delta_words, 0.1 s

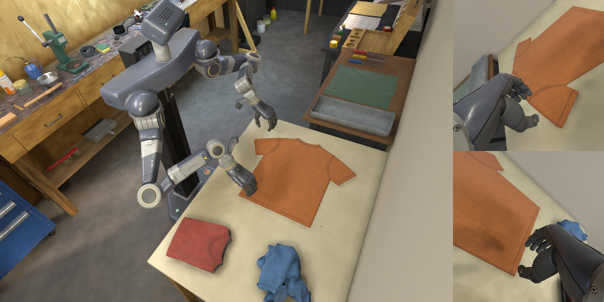R -16 987 661, 0 100 0, 86 0 -51, 42, tips 15 19 124, 21 76 125, 4 75 125, -12 76 122, -28 78 109. L 93 953 985, 0 100 0, -86 0 52, 41, tips 14 -19 124, 21 -75 125, 4 -75 126, -12 -76 122, -27 -78 109. Base. Camera 1859, -8 75 66, 99 10 0

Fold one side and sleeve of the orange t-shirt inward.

R down 9 away 1 tipaway 0t500500500i500500500m500500500r500500500l500500500 L left 10 down 24 near 9 tipaway 0 open 1t500500500i500500500m500500500r500500500l500500500
